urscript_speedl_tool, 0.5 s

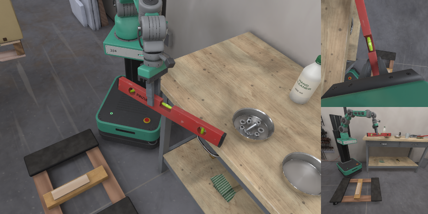R 0 685 651, 2 97 -25, -58 -19 -79, 22. Camera 1669, 3 74 67, 100 -4 0

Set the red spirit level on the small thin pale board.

speedl(in_tool([-0.168, 0.081, 0.150, -0.06, -0.11, 0.69]), a=5)
rq_move(253)
